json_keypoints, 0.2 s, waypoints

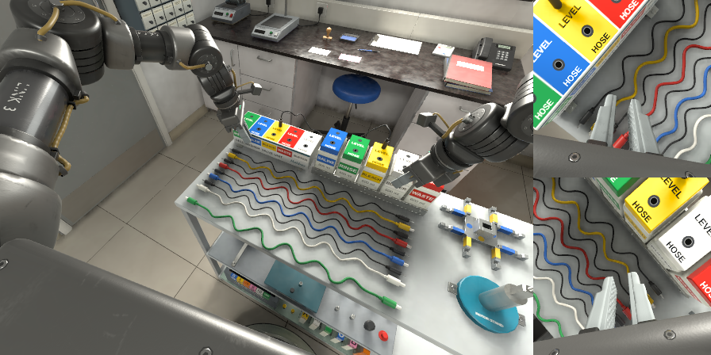R 559 -172 168, 20 26 -94, 79 -61 0, 16. L 638 263 121, 11 -31 -95, -95 -31 -1, 16. Base. Camera 122 24 616, 60 20 -78, 32 -95 0
{"right": {"points": [535.1, -202.6, 281.0, 545.2, -160.6, 167.7, 573.4, -182.5, 167.7]}, "left": {"points": [624.5, 299.9, 234.0, 620.7, 257.4, 120.4, 654.6, 268.5, 120.7]}, "base": [0.0, 0.0, 0.000]}

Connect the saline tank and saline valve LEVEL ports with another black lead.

{"right": {"points": [515.2, -190.5, 276.2, 505.8, -170.7, 156.9, 537.1, -187.7, 156.9]}, "left": {"points": [602.7, 294.2, 235.9, 587.3, 278.7, 116.6, 622.6, 283.7, 116.7]}, "base": [0.1, 0.0, 0.000]}
